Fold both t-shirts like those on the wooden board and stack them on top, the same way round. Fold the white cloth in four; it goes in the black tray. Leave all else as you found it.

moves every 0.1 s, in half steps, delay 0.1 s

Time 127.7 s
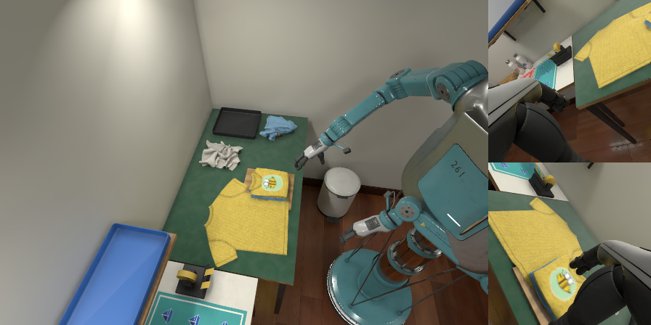C551 R561745433500600500402500479096t515488623i521606624m504606625e643666468 L591743348500600500598500521096t515512623i521394624m504394625e662697296

hold
Le489500492
Le473498479
Le459496471
Le462494473
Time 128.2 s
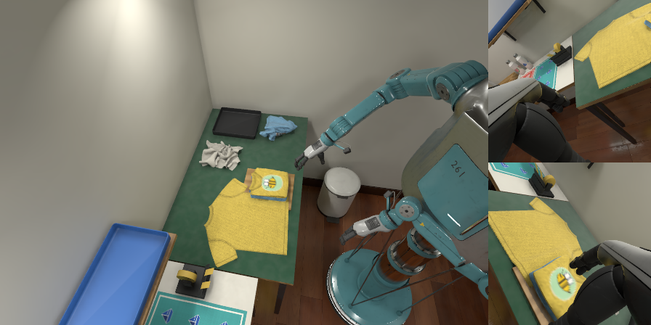C551 R561744433500600500402500479096t515488623i521606624m504606625e643666468 L591743348500600500598500521096t515512623i521394624m504394625e659697294

hold
hold
hold
B503498496
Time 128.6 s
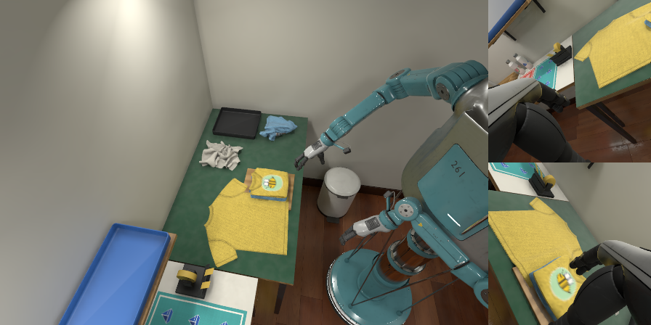C551 R561745433500600500402500479096t515488623i521606624m504606625e643666468 L591743348500600500598500521096t515512623i521394624m504394625e654696290

B511492486
B522483473
B532475461
B540468451
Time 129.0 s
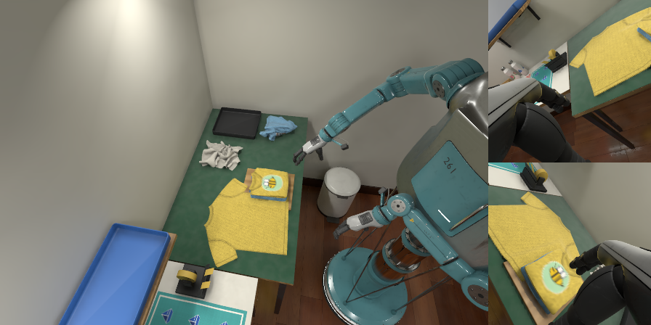C551 R559744442500600500401500485096t515488623i521606624m504606625e643666472 L584743355500600500599500515096t515512623i521394624m504394625e647696293

B544464444
B546462440
B546462440
B544464444
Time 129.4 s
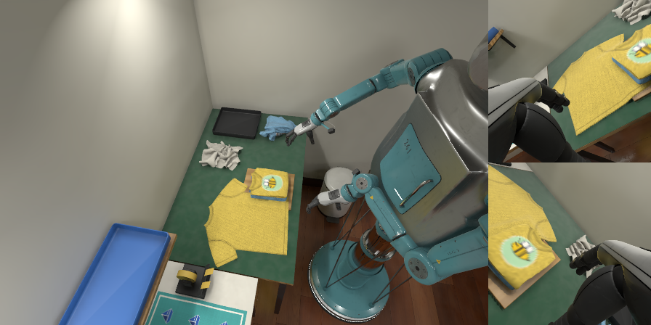C551 R554744471500600500400500502096t515488623i521606624m504606625e642666485 L563743381500600500600500498096t515512623i521394624m504394625e616696308

B539469451
B531475460
B522482471
B512491485
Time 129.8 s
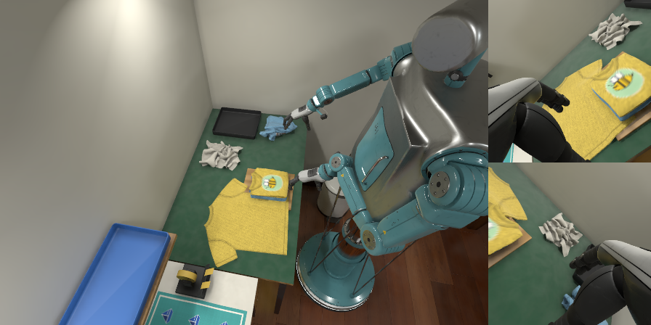C551 R554745495500600500401500516096t515488623i521606624m504606625e644666497 L550743405500600500599500484096t515512623i521394624m504394625e591696326

hold
hold
hold
hold
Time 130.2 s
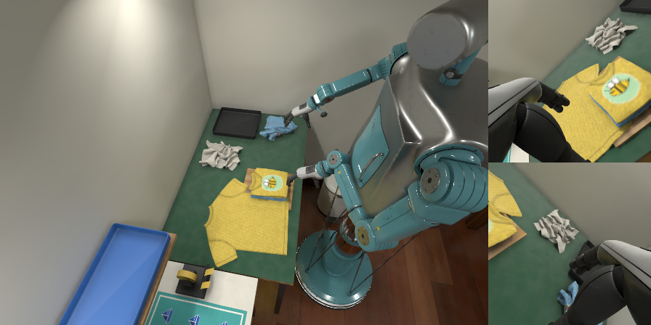C551 R555744497500600500402500518096t515488623i521606624m504606625e644666499 L550743407500600500598500482096t515512623i521394624m504394625e587696330

hold
hold
hold
hold
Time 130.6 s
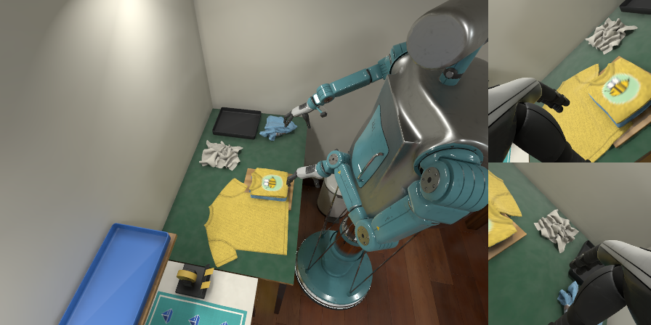C551 R554745497500600500402500518096t515488623i521606624m504606625e644666499 L550743407500600500598500482096t515512623i521394624m504394625e587696330

hold
hold
B501503495
B505510482
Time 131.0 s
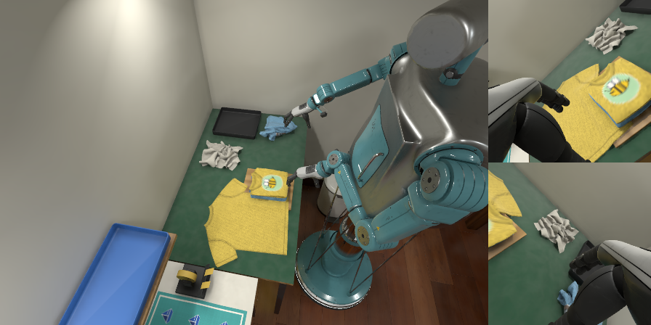C551 R555745497500600500402500518096t515488623i521606624m504606625e644666499 L550743407500600500598500482096t515512623i521394624m504394625e587696330

B511519465
B516528450
B518532441
B518532441
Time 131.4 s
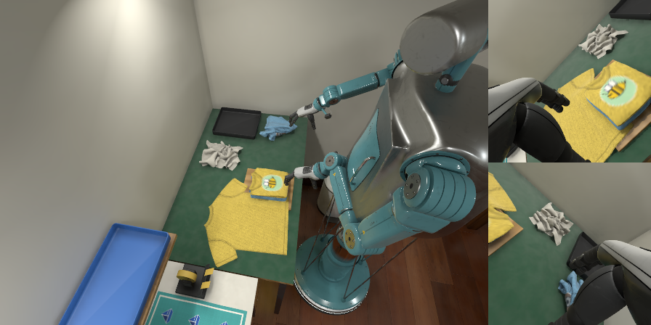C551 R562745496500600500404500529096t515488623i521606624m504606625e650666489 L546743407500600500596500471096t515512623i521394624m504394625e576696326

B516528449
B512521462
B506511480
hold
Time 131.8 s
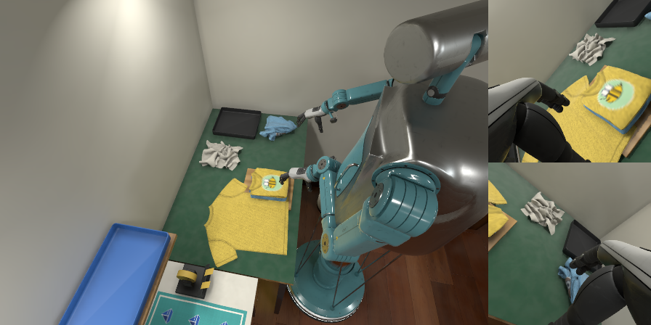C551 R570744492500600500410500543096t515488623i521606624m504606625e657666472 L542743406500600500590500457096t515512623i521394624m504394625e559696322

hold
hold
hold
hold
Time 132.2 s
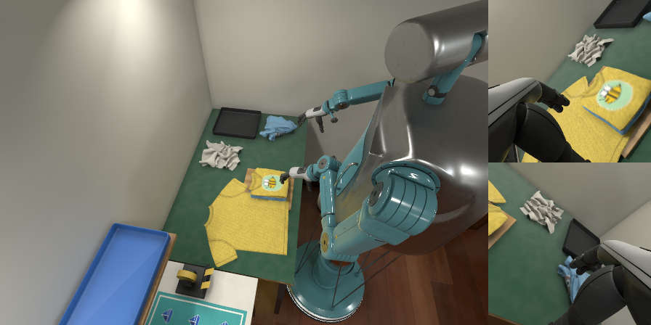C551 R570745493500600500410500543096t515488623i521606624m504606625e657666471 L542743407500600500590500457096t515512623i521394624m504394625e558696322

hold
hold
hold
R500498500 L500498500
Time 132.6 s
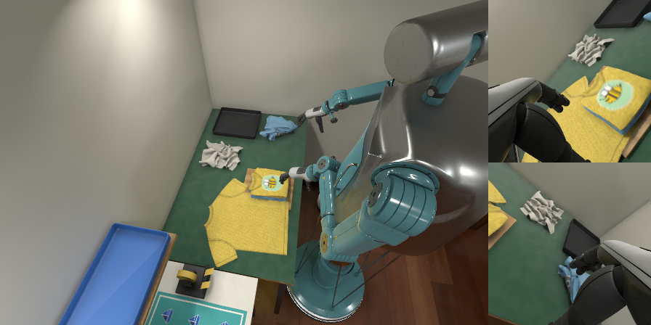C551 R570745492500600500410500543096t515488623i521606624m504606625e657666471 L542743406500600500590500457096t515512623i521394624m504394625e558696322

Re504504504 Le499512501
Re506508506 Le499522501
R500502500e506512508 L500502500e499526501
Re504508507 Le499520501
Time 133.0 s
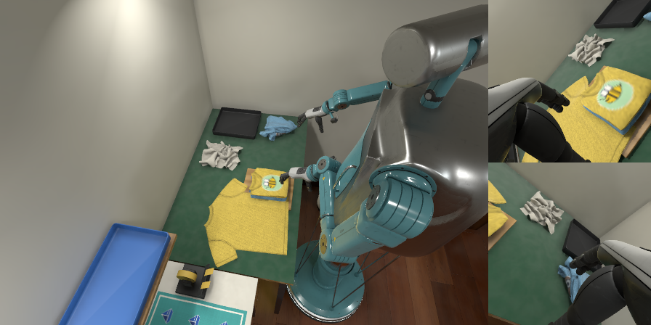C551 R570744492500600500410500543096t515488623i521606624m504606625e658667471 L542743406500600500590500457096t515512623i521394624m504394625e558698322

hold
hold
hold
hold
R493500479500492500500t500501500i500499500m500499500 L487500490500504500500t500499500i500501500m500501500
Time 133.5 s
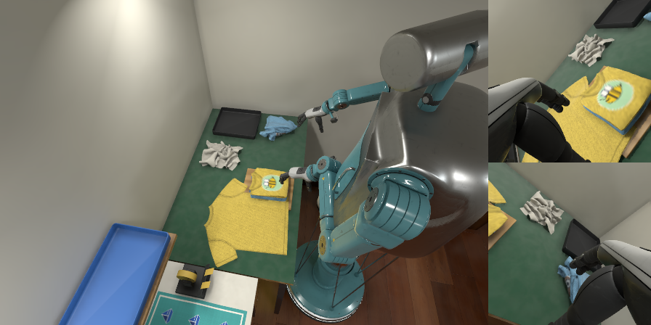C551 R570744492500600500410500543096t515488623i521606624m504606625e658668472 L542743406500600500590500457096t515512623i521394624m504394625e558701322

R486500455500484500500t500502501i500498501m500497500 L472500480500510500500t500498501i500502501m500502500
R476500431500478500500t500505501i500497501 L453500468500516500500t500495501i500503501
R470500414500472500500t500503501 L443500461500518500500t500497501m500502500
R468500407500468500500m500498500 L439500457500520500500m500503500
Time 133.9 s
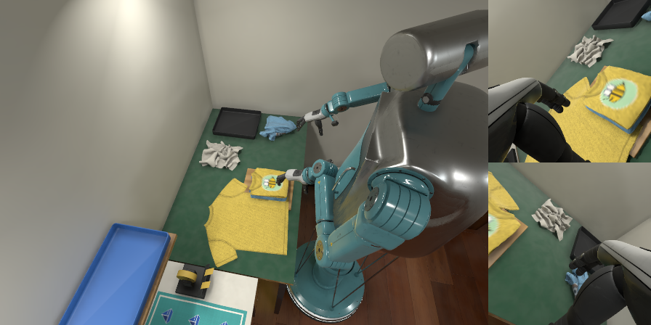C551 R567744484500600500406500534096t515490624i521604625m504604625e657669472 L537743403500600500587500452096t515510624i521396625m504395625e553700317

R468500407500468500500t500502500i500497500m500497500 L439500457500522500500t500498500i500503500
R467500405500468500500t500504501i500498501m500499500 L438500458500520500500t500497500i500502500m500501500e443478441
R467500405499468501500t500510501i500495501m500498500 L438500458500520500500t500491501i500505501m500502500
R467500405499468501500t500501500i500499500m500499500 L439500457500520500500t500499500i500501500m500501500
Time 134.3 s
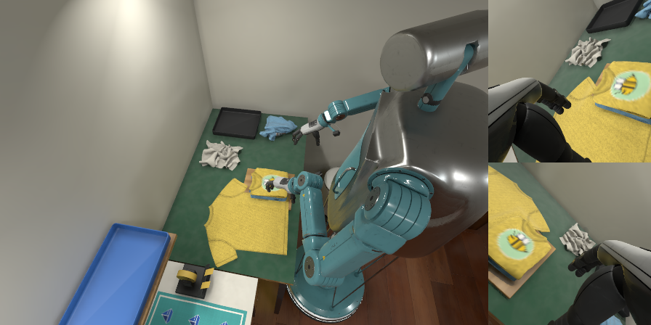C551 R561744464500600501401500511092t515494624i521600626m504602625e653674470 L524743394500600500579500439092t515506624i521400626m504398625e543697305

R468500407499468499500t500507501i500495501m500497500 L439498457501520499500t500493501i500505501m500503500
R468498407499468499500t500498499i500501499 L439498457500520500500t500501499i500500499
R468498407499468501500t500501500i500500499m500499500 L439500457500520500500t500498500i500501500
R468500407499468501500t500512501i500493501m500495501 L439502457500522500500t500489501i500506501m500505501
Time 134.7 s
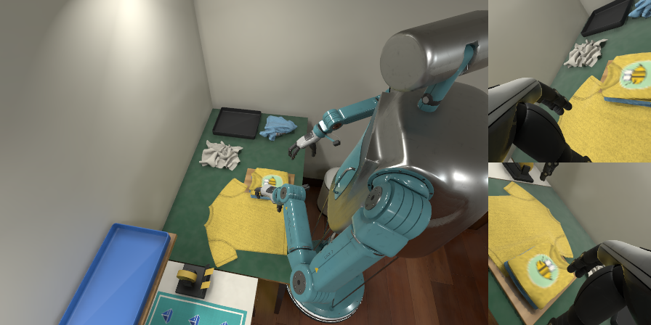C551 R554744445501600500401501488083t515500625i521597626m504599625e646681467 L511743384500600500569500428083t515500625i521404626m504400625e533690293

R468500407500468500500t500501500i500498500m500495500 L438500458500522500500t500499500i500503500m500505500
R467500405500470500500t500499499i500497500 L438500458500520500500m500505500
R467500405500470500500t500500499i500499500m500499500 L439500457499520499500t500498500i500500499m500501500
R466498407499468499500t500516500i500489501m500495500 L439500457499520499500t500484500i500508501m500505500
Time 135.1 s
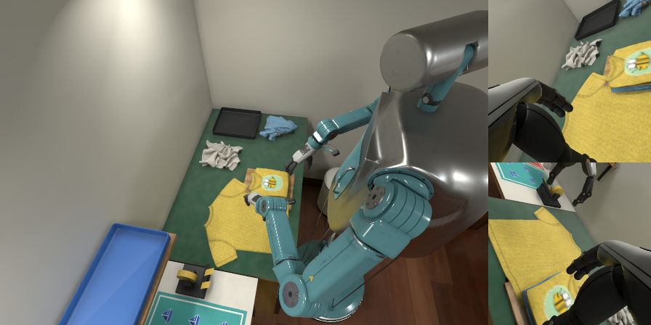C551 R547744425500600501406500466076t515503625i521594626m504594625e636688462 L498743375500600500557500418076t515498625i521407626m504405625e525682285

R467498408499468499500t500501500i500498500 L439500457501520499500t500498500i500503500
R468500407499468501500t500498499i500501499 L439500457501520499500t500499500i500503500m500503500e463448480
R468500407499468501500t500494499i500503499m500497500 L440500458500520500500t500494499i500507499m500505499
R468500407500468500500i500499499 L439500457500520500500t500503499i500500499m500502500
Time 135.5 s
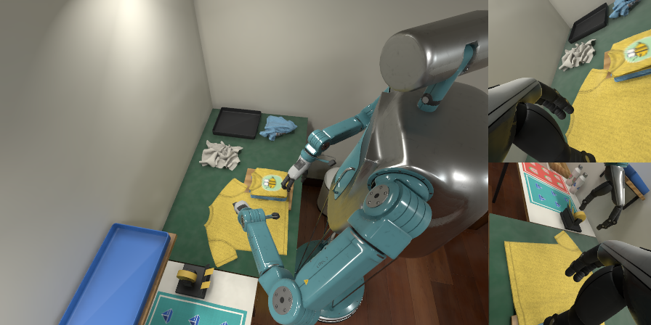C551 R541744405500600500417500445068t515507625i521589626m504590625e622694456 L486743366500600500545500410066t515492625i521411626m504410625e518672280

R467498405500468500500t500502500i500497500m500497500 L439500457500522500500t500498500i500501500m500503500
R467498405499470501500i500497500 L438498458500522500500t500505500i500498500
R467498408497470500500t500507500m500498500 L440498458500520500500t500501500i500502500m500503500
R471500415499470499500t500502500m500498500 L445500462500518500500t500498500m500501500
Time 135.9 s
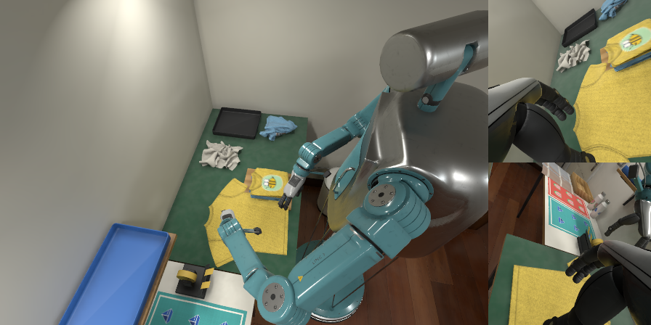C551 R534744385500600501431500427066t515506624i521588626m504587625e607697446 L473743357500600500530500405062t515491625i521413626m504413625e512664279

R474498424500474500500t500502500i500499500 L452500466500518500500t500500499i500501500m500502500
R480498441500480500500t500509500i500493500m500495500 L462498473500514500500t500497500i500502500
R486500458499486501500t499500500i500497500m500499500 L473500482500510500500t500492500i500507500m500504500
R493500479499492501500t500505500i500497500m500498500 L486500492500506500500t500501500i500501500m500501500
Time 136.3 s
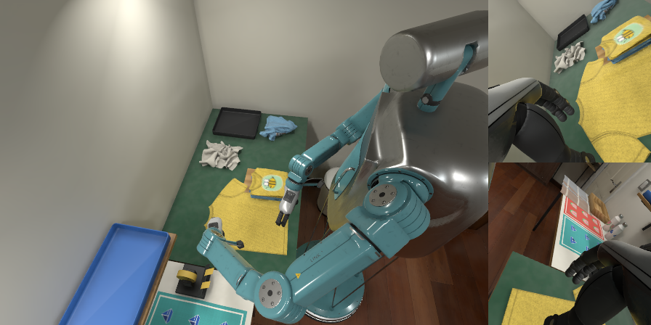C551 R528744369500600501446501416059t515511625i521585626m504585626e594696437 L462743350500600500519500402060t515490624i521415625m504415625e510663281

R499500493t500495500i500502500m500501500
L500500500i500496500
Rt500496500 Lt500502500i500498500
hold
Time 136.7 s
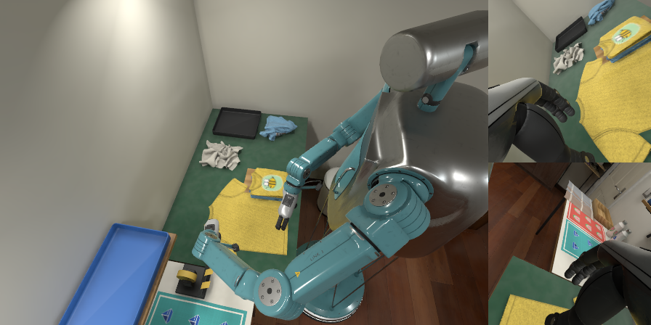C551 R528744367500600500450500414058t515511625i521584626m504584626e592696435 L461743349500600500516500401059t515490624i521417626m504416625e510664282

hold
R500498500
Re499512499 L500498500e499504493
Re497520500 Le497508489
Re494526503 Le497512486
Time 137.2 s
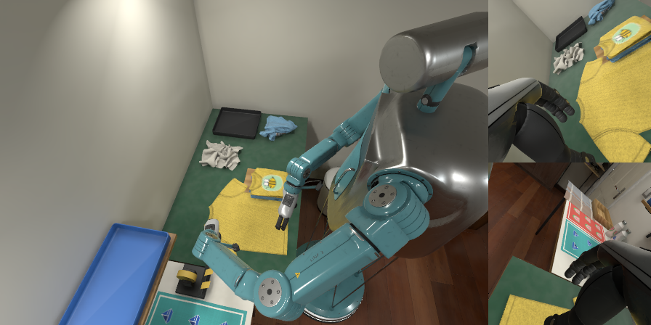C551 R528744367500600500449500414059t515510625i521584626m504584626e592696435 L461743349500600500517500401060t515491625i521416626m504416625e510664282

Re493526504 Le497512486
Re492532503 Le496516484
Re490534504 Le496518484
Re489536503 Le497520483
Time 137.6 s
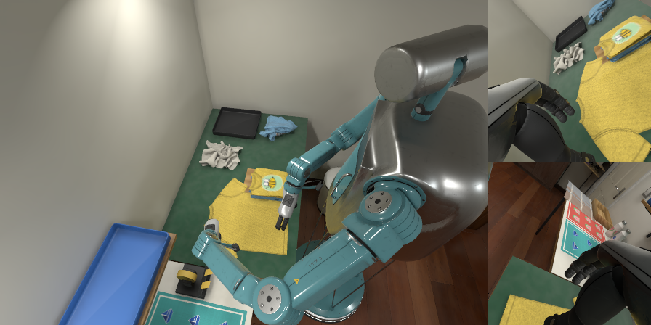C551 R528744367499600500449500414059t515510625i521584626m504584626e591702436 L461743349500600500517500401060t515491625i521416626m504416625e509667279

Re487536501 Le496520484
Re487538501 L500498500e496522484
Re484538502 Le497522486
Re483538500 Le497524486
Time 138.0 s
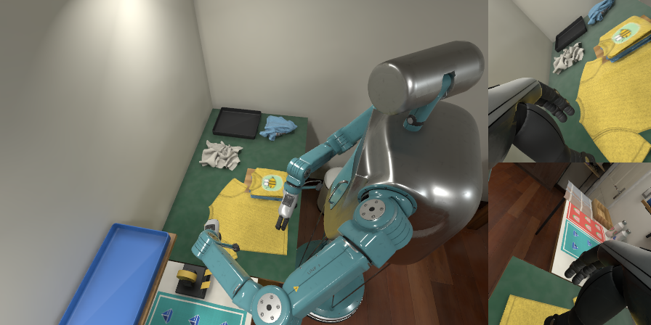C551 R528744367499600500449500414059t515510625i521584626m504584626e589710437 L461743348500600500516500401060t515491625i521416626m504416625e509671276

Re483538500 Le496524487
Re482538499 Le497524489
Re482534499 L500502500e496522490
Re484528499 Le497520492
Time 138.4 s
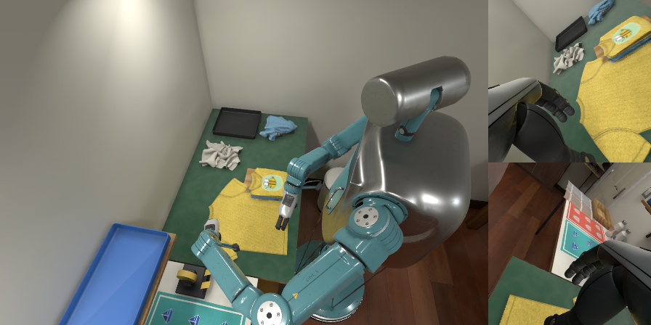C551 R528744367499600500449500414059t515510625i521584626m504584626e585718437 L461743348500600500517500401060t515491625i521416626m504416625e508676273

Re487522499 Le499516493
Re490518499 Le499514496
R500502500
Re494508500 Le499506499
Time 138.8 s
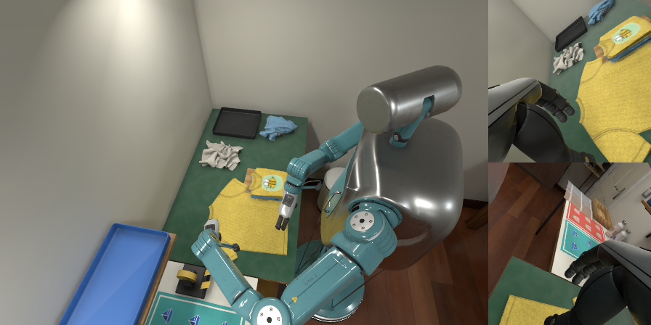C551 R528744367499600500449500414059t515510625i521584626m504584626e583723437 L461743348500600500516500401060t515491625i521416626m504416625e508680272

hold
R500502500
hold
L500502500
hold
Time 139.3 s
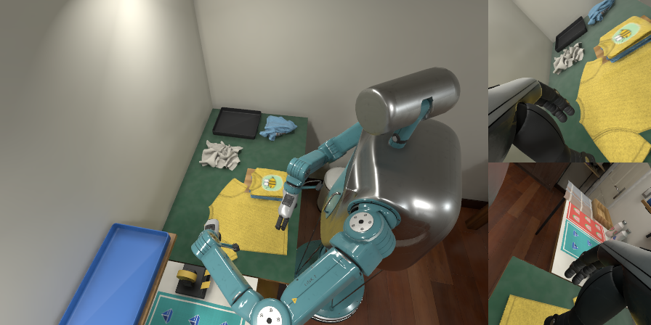C551 R528744367500600500449500414059t515510625i521584626m504584626e582724437 L461743348500600500516500401060t515491625i521416626m504416625e507681271

hold
R500506500 L500506500e501510501
R500516500e496512504 L500516500e504528501
R500530500e492526509 L500530500e504546501
R499542501e490538510 L500544500e503558500
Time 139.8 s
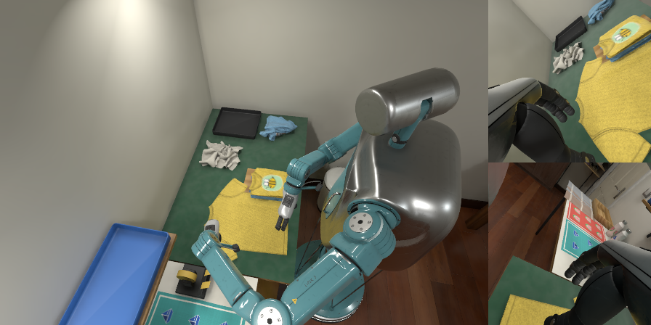C551 R528745366500600500449500414059t515510625i521584626m504584626e582725437 L461744348500600500516500401060t515491625i521416626m504416625e508683271

R500552500e494544509 L500554500e504564501
R501554499499500499500e496544507 L500554500e503564503
R500548500e494544506 L500548500e501556501
R499546501e494544506 L500546500e500554500
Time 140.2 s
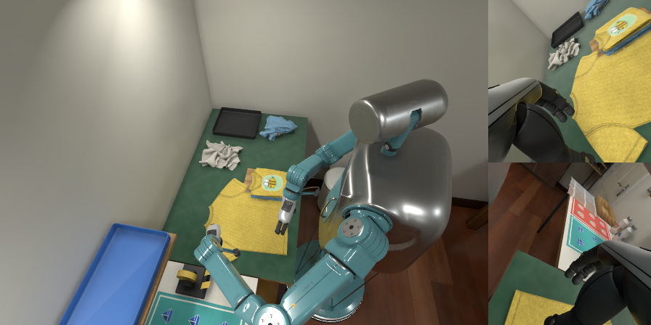C551 R528756366500600500449500414059t515510625i521584626m504584626e581734439 L461755348500600500516500401060t515491625i521416626m504416625e509696272

R500542500e493544504 L500542500e499550499
R500546500e494544503 L500544500499500499500e499550501
R500544500500500497500e496544501 L500542500e497548500
R499546501e496544501 L500540500e499548499
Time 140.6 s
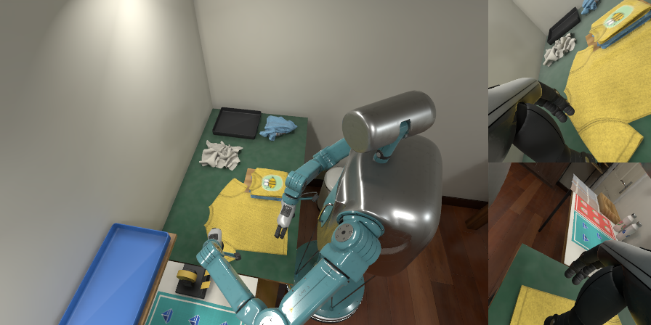C551 R527765366500600500449500414059t515510625i521584626m504584626e580743440 L461764348500600500516500401060t515491625i521416626m504416625e508707272

R499548501500500497500e496546501 L500542500e500548497
R500550500497500497500e499548501 L500544500e500548497
R500550500497500497500e499548501 L500542500e500548497
R500548500499500496500e497548500 L500540500e500548497
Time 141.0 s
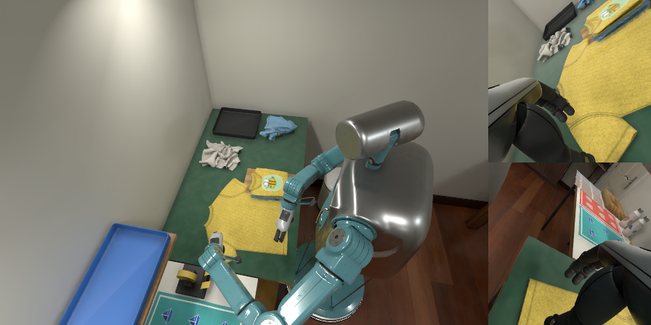C551 R527775367502600499449500414059t515510625i521584626m504584626e579753440 L461773349501600499516499401060t515491625i521416626m504416625e508717271

R500544500e494546500 L500536500e500548497
R499532499499500499500e492544500 L500526500501500501500e499542496
R500516500e494526500 Le501528496
hold
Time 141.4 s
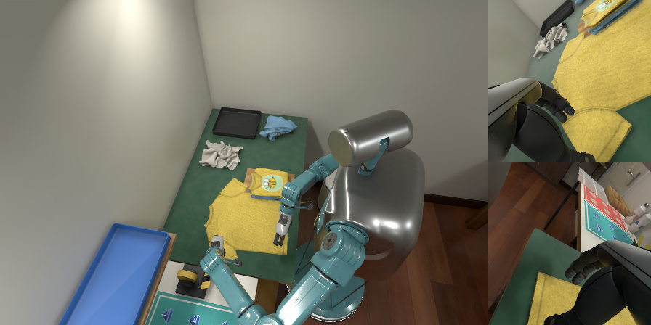C551 R527784367504600498449500414059t515510625i521584626m504584626e578763441 L461780348500600500517500401060t515491625i521416626m504416625e508727271

R500500500 L500498500
hold
hold
hold
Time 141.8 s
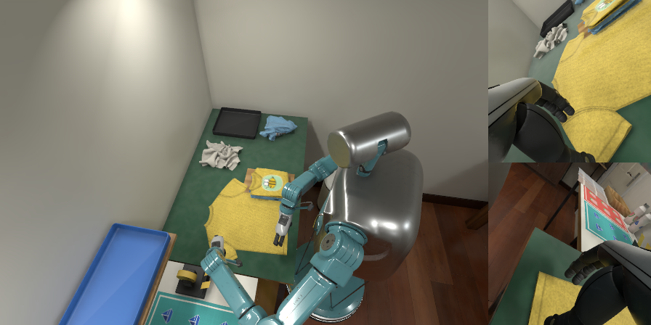C551 R527784367504600498449500414059t515510625i521584626m504584626e578764441 L461780348500600500517500401060t515491625i521416626m504416625e508728270

R499500496500494500500 L497502500500498500500t500499500
R499500490500486500500t500506500i500497500m500498500 L496502499500494500500t500494500i500504500m500502500
R497500486500476500500t500502500i500499500 L491502497500492500500t500498500i500502500
R497502483500470503500t500504500i500498500 L491504497500490500500t500495500i500503500
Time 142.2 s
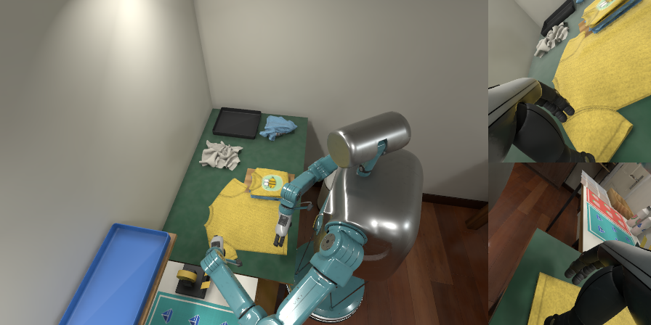C551 R527784366504600498453500411058t515510625i521584626m504584626e576763440 L460780348500600500518500402058t515489625i521416626m504416625e508728270

R496504482500468503500t501514498i500491499m500494499 L491506497500490500500t501485498i500510499m500506499
R497504483499468501500t500504500i500496500m500495500 L491508497500490500500t500496500i500505500m500505500
R497506486500468500500t500499500i500499500m500499500 L491510497500490500500i500501500m500501500
R497508486501468501500t500504500i500496500m500497500 L493512499500490500500t500497500i500503500m500503500
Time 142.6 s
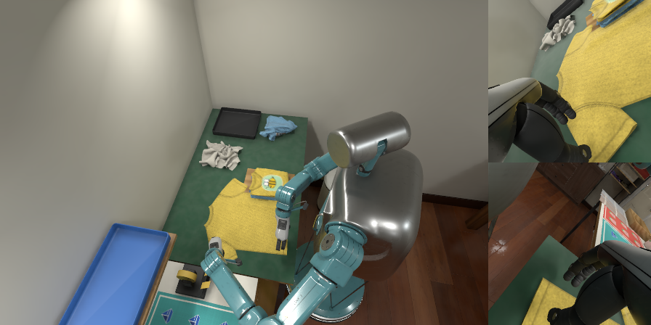C551 R526785362503600499474500403042t516521624i521577625m504578625e571760439 L458781348500600500525500403040t516479624i521425625m504422625e509728270

R497508489500466503500t500501500i500497500 L494514500500490500500t499500500i500502500m500502500
R497508489499466501500t500504500m500498500e470480499 L496516499500490500500t500497500i500503500m500502500
R499510490499468501500t501513497i500490498m500494499e465472504 L496518499500490500500t501487497i500509498m500505499
R500512492500468503500t500503500i500495500m500496500e463468506 L496520499500488500500t500497500i500504500m500504500
